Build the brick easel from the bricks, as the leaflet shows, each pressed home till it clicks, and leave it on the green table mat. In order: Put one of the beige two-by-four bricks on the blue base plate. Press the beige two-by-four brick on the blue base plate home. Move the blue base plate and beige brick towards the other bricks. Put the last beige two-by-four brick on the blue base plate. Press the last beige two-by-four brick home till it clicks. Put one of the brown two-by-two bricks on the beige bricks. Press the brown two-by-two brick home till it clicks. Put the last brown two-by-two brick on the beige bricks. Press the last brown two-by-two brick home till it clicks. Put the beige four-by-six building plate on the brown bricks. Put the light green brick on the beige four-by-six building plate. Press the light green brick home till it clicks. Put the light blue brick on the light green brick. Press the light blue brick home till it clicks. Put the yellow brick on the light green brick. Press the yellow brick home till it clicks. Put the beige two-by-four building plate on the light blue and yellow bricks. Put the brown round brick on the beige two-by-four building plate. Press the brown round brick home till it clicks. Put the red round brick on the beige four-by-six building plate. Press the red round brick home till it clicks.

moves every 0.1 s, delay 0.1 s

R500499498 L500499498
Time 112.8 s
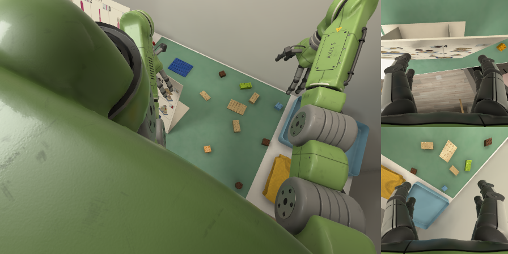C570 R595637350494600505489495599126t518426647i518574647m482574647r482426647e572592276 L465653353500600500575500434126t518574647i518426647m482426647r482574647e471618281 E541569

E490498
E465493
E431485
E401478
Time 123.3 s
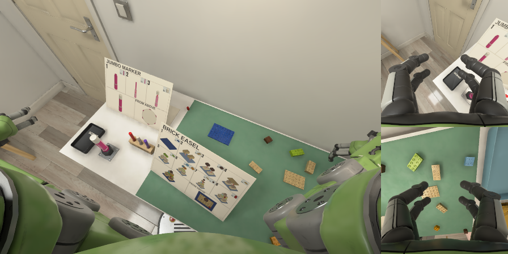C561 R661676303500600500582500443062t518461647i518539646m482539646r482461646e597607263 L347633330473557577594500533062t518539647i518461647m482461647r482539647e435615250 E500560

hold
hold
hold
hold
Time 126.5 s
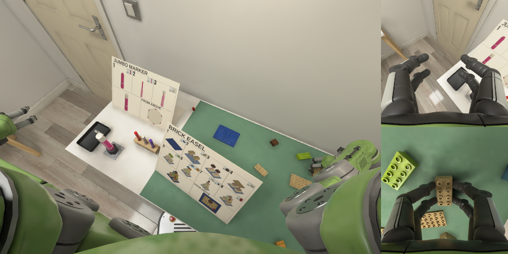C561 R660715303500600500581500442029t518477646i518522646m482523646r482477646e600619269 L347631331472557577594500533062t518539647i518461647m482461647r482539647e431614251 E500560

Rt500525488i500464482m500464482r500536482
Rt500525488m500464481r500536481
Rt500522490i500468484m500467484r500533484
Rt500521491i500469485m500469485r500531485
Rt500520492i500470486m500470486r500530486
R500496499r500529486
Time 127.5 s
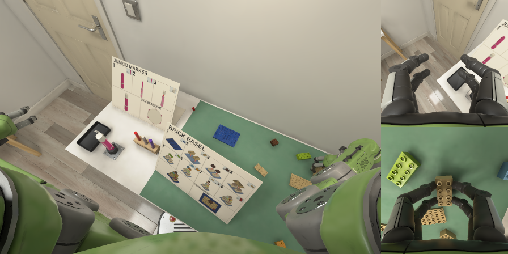C561 R660711303500600500581500442025t518479645i518521645m482521645r482480645e598620268 L347631331472557577594500533062t518539647i518461647m482461647r482539647e431614251 E500560

R500483499
R500490500t500519493i500472488r500528488
R499496499
hold
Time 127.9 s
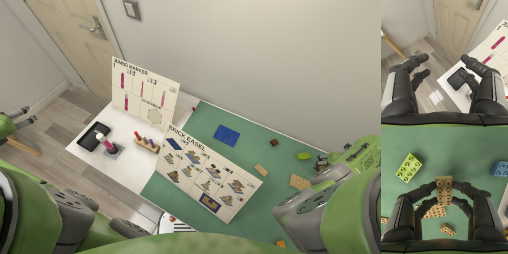C561 R660706303500600500581500442025t518479646i518520645m482521645r482479645e597618267 L347631331472557577594500533062t518539647i518461647m482461647r482539647e431614251 E500560

Rt500518493i500473488m500472488r500527488
R499498500i500474489m500474489r500526489
R495490502t500517493i500475489
R488483505
R473487512r500525489
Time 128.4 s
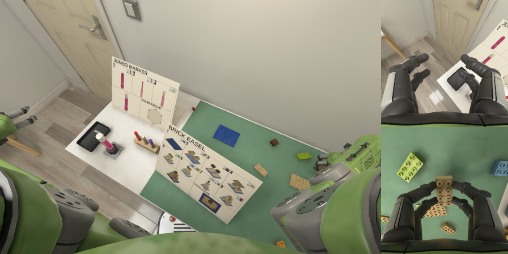C561 R660705303500600500581500442026t518479646i518520645m482521645r482479646e596618267 L347631331472557577594500533062t518539647i518461647m482461647r482539647e431614251 E500560

R458496520500499500500e470509499
R449501524e467511499
R448502525e469508499 Le499502500
R449502525500499501500e472505500
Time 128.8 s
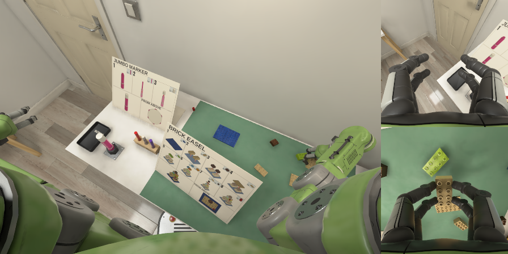C561 R647701310501600500582500443026t518479646i518520645m482521645r482479645e584621266 L347631331472557577594500534062t518539647i518461647m482461647r482539647e431614251 E500560

R449502525500498501500
R449502525
R449503524
R449501525501499501500
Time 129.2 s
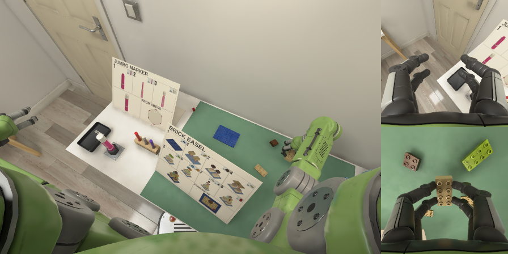C561 R622703322501600500583499444026t518479646i518520645m482521645r482479645e573624266 L347633331472557577594500534062t518539647i518461647m482461647r482539647e432615250 E500560

R449501525
R450502525500499501500
R450502525500498501500
R450501525
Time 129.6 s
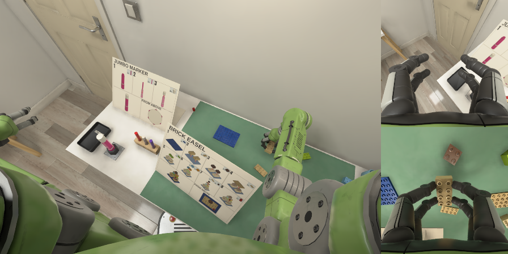C561 R601704334501600500584499445026t518479646i518520645m482521645r482479645e565624267 L347633331472557577594500534062t518539647i518461647m482461647r482539647e432615251 E500560

R449502524501499501500
R450502524501499501500
R450501525
R450501525500499501500
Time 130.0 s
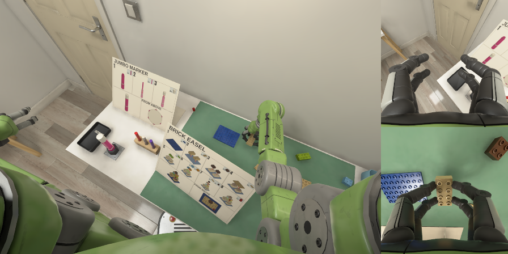C561 R582705343501600500585499447026t518479646i518520645m482521645r482479645e559623272 L347633331472557577594500534062t518539647i518461647m482461647r482539647e432615250 E500560

R450501524
R451501524501499501500
R455502522e485498522 Le500499500
R467506516501499501500
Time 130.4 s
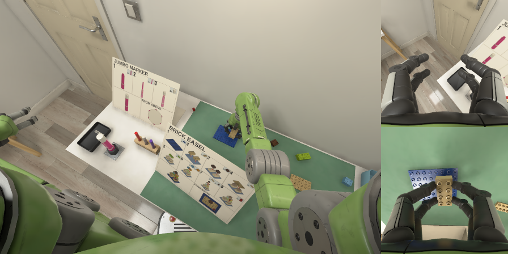C561 R558706355500600500585500448026t518479646i518520645m482521645r482479645e553621281 L347633331472557577594500534062t518539647i518461647m482461647r482539647e432615250 E500560

R482510509
R493510503
R499507500
R501504499
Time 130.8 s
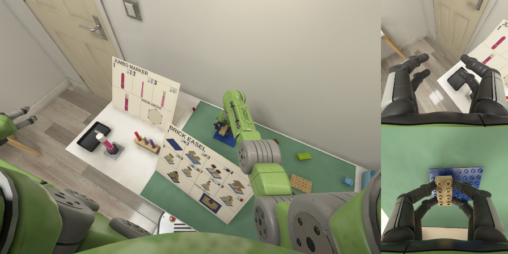C561 R548709360500600500586500449026t518479646i518520645m482521645r482479645e550620287 L347632331473557577594500533062t518539647i518461647m482461647r482539647e432614250 E500560

hold
R501500499
hold
hold
hold
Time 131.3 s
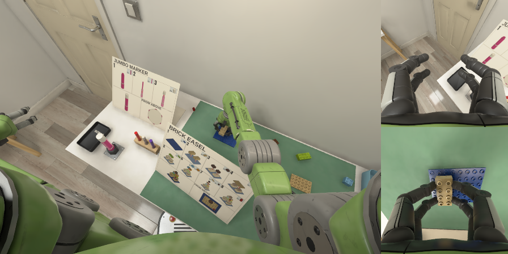C561 R548710360500600501586501449026t518479646i518520645m482521645r482479645e550620288 L347632331473557577594500533062t518539647i518461647m482461647r482539647e432614250 E500560

hold
hold
R502499499
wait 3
R499500498
R497500498
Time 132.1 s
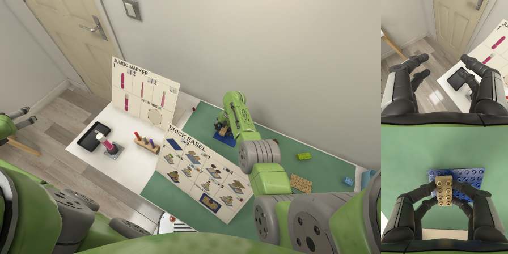C561 R548710360500600501586501449026t518479646i518520645m482521645r482479645e550620287 L347632331473557577594500533062t518539647i518461647m482461647r482539647e432614250 E500560

R496500497500499500500
R497501497
R499502498
R500503498
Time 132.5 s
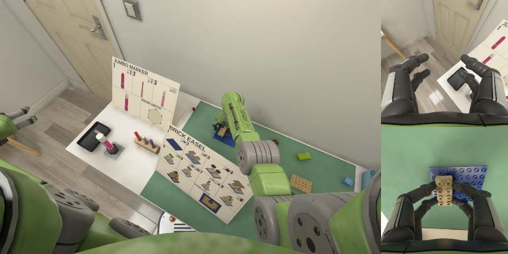C561 R547710360500600500586500449026t518479646i518520645m482521645r482479645e549621287 L347632331473557577594500533062t518539647i518461647m482461647r482539647e432614250 E500560

R500505499
R500507499
R501506499
R501504498
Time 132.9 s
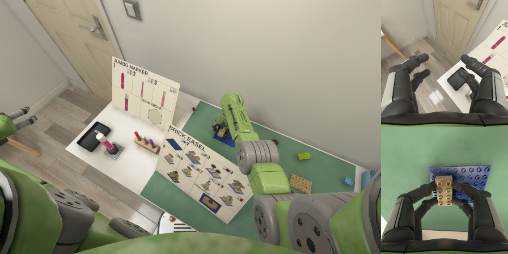C561 R546713360500600500586500449026t518479646i518520645m482521645r482479645e549621288 L347632331473557577594500533062t518539647i518461647m482461647r482539647e432614250 E500560

R501503498
hold
R501502498r500526488
hold
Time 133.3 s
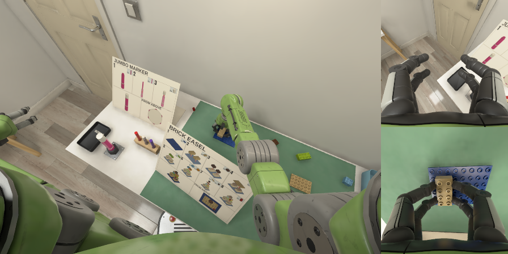C561 R546714360500600501586501449025t518479646i518520645m482521645r482479645e549621288 L347632331473557577594500533062t518539647i518461647m482461647r482539647e432614251 E500560

Rt500513495i500480493m500479492r500521492
Rt500505499i500493498m500493498r500507498
Rt500499500i500501500m500501500r500499500
Rt500499500i500501500m500501500r500499500
Rt500498500i500501500m500501500r500499500
Rt500498500i500502500m500502500r500498500
Rt500496500i500505500m500505500r500495500
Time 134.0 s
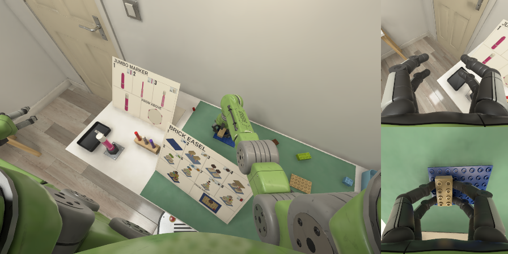C561 R546714359500600501586501449030t518476646i518523646m482523646r482477646e549622288 L347632331473557577594500533062t518539647i518461647m482461647r482539647e432614250 E500560

Rt500496500i500505500r500494500
Ri500504501m500504501r500496501
Rt500498501
Ri500502501
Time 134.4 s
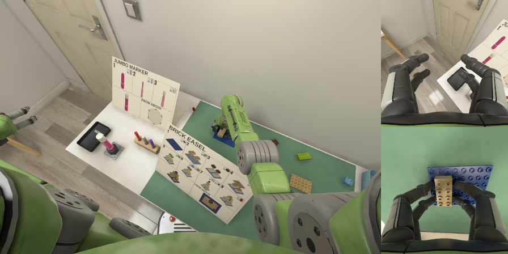C561 R546714359500600500586500449040t518472646i518528646m482528646r482471646e549622288 L347632331473557577594500533062t518539647i518461647m482461647r482539647e432614250 E500560

Rt500499500
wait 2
R501494499
R501487499
R500483499
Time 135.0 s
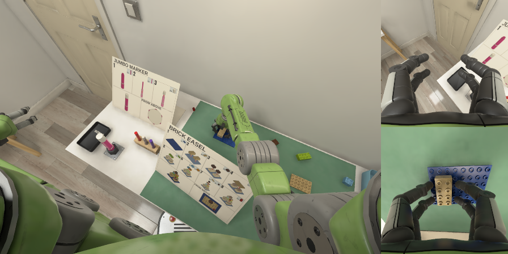C561 R546713359500600500586500450043t518471646i518529647m482529647r482471647e549621287 L347632331473557577594500533062t518539647i518461647m482461647r482539647e432614250 E500560

R501483498
R506488496
R513496493
R516502492
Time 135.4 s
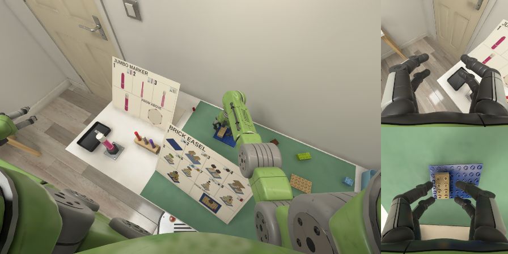C561 R548707358500600501586501449043t518471646i518529647m482529647r482471647e550620285 L347632331473557577594500533062t518539647i518461647m482461647r482539647e432614250 E500560

R514504492
R509505494
R503507497500500499500
R501509498
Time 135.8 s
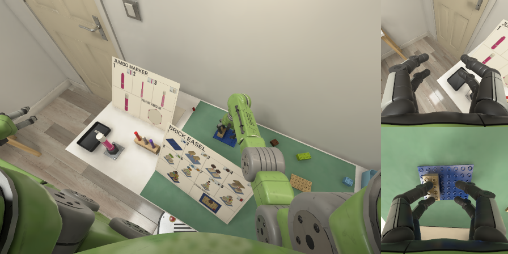C561 R552709356500600501586501449043t518471646i518529647m482529647r482471647e551621282 L347632331473557577594500533062t518539647i518461647m482461647r482539647e432614250 E500560

R500510498
R501513496
R502517494t500498501r500498501
R502519494r500497501
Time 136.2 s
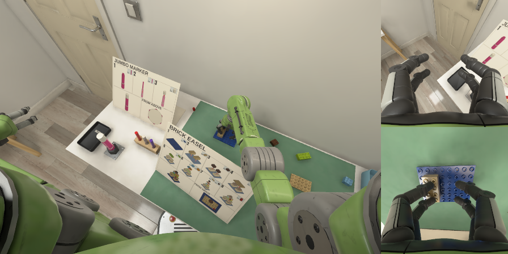C560 R553711357500600502586501449041t518472646i518529647m482529647r482473646e552622284 L347632331473557577594500533062t518539647i518461647m482461647r482539647e432614251 E500560

R502520493t500496502r500496502
Rr500495503
R502518492t500495502r500494504
R501512495t500494502r500493504
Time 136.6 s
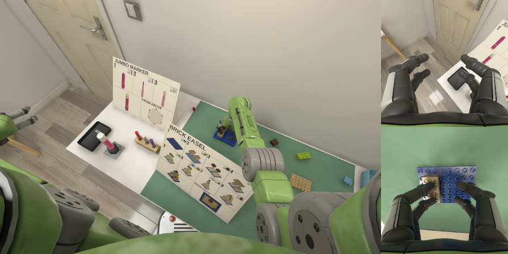C560 R553712358498600504586504450040t518473646i518529647m482529647r482474644e552623284 L347632332473557577594500533062t518539647i518461647m482461647r482539647e432614252 E500560

R501505497r500493504
R500499498t501494502r500493504
R499493500r500493504
R495487502
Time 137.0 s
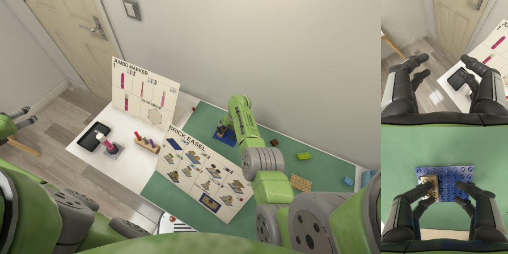C561 R553711356499600501586502449043t518470647i518529647m482529647r482471647e552622283 L347632331473557577594500533062t518539647i518461647m482461647r482539647e432614251 E500560

R491483504t499500500r500497501
R486486506t499503499r500503498
R484490508r500505498
R490495506r500504498
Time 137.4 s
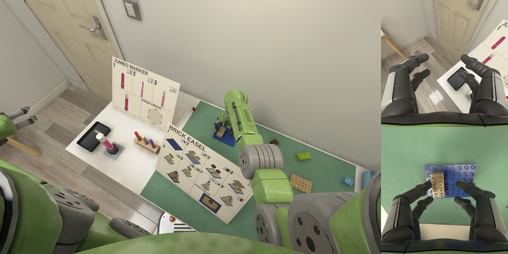C561 R548705359500600501586500449044t518469647i518529647m482529647r482468648e550620284 L347632331473557577594500533062t518539647i518461647m482461647r482539647e432614251 E500560

hold
R501500499t500501500
hold
R500501498
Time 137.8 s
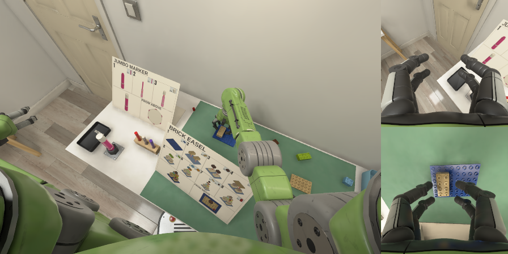C561 R546704360501600500586500449043t518470647i518529647m482529647r482471647e549618285 L347632331473557577594500533062t518539647i518461647m482461647r482539647e432614250 E500560

R499511499
R499521501500499501500
R499524501
R500520500
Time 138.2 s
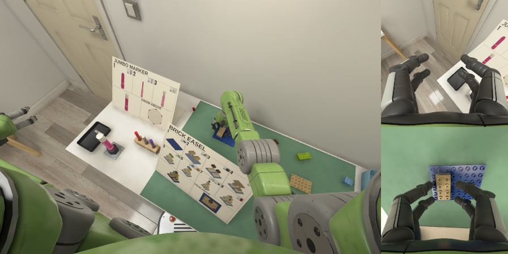C561 R546710360500600500587500450043t518471647i518529647m482529647r482471647e549619288 L347632331473557577594500533062t518539647i518461647m482461647r482539647e432614251 E500560

R500511499
R501503499
hold
hold
